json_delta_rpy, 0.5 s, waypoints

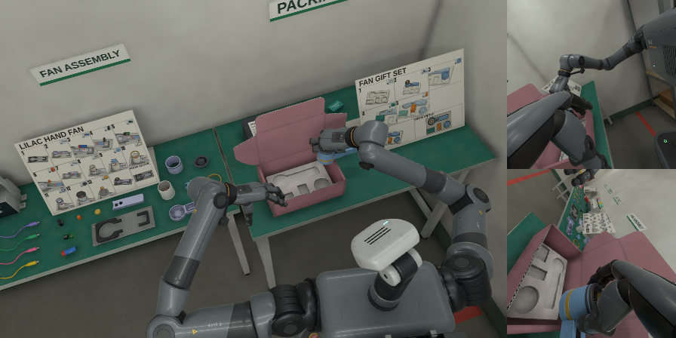R 596 19 938, 44 3 -90, 23 96 15, 52, tips 17 12 124, 27 80 125, 6 82 125, -14 42 57. L 362 245 979, -9 -28 -96, -38 90 -22, 96, tips 17 13 122, 29 -106 123, 6 -107 125, -18 -107 121. Base. Camera -209 221 2004, 58 4 -81, -8 -99 -10

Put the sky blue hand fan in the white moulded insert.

{"right": {"position": {"x": -13.4, "y": 160.0, "z": -8.2}, "rotation": {"roll": -0.1, "pitch": -0.3, "yaw": -1.8}, "grip": 0.39, "thumb": {"thumb_x": 1.7, "thumb_y": 29.8, "thumb_z": -6.0}, "index": {"index_x": -1.0, "index_y": -15.7, "index_z": -2.1}, "middle": {"middle_x": 0.0, "middle_y": -15.5, "middle_z": -3.8}, "ring": {"ring_x": 0.2, "ring_y": -0.8, "ring_z": 0.4}}, "left": {"position": {"x": -0.4, "y": 0.3, "z": -0.4}, "rotation": {"roll": -0.1, "pitch": 0.0, "yaw": 0.0}, "thumb": {"thumb_x": -0.1, "thumb_y": 0.0, "thumb_z": 0.0}}}
